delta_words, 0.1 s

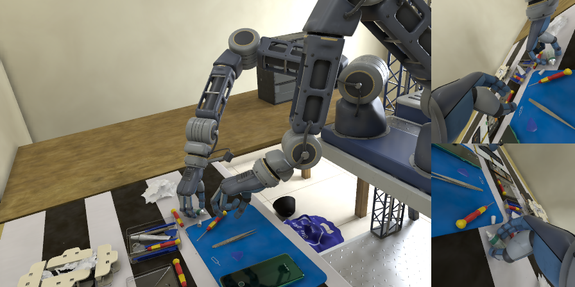R -114 539 747, 7 100 -4, -56 0 -83, 30, tips 12 18 104, 20 61 105, 5 61 105, -8 34 56. L -22 454 607, -31 95 -4, 95 31 -1, 24, tips 13 -21 105, 20 -57 105, 5 -57 105, -8 -34 56. Camera 1225, -5 42 91, 99 11 0

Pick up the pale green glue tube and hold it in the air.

R down 4 tipaway 0 open 1t500500500i500500500m500500499r500500500 L open 1t500500499i500500500m500500500r500500500
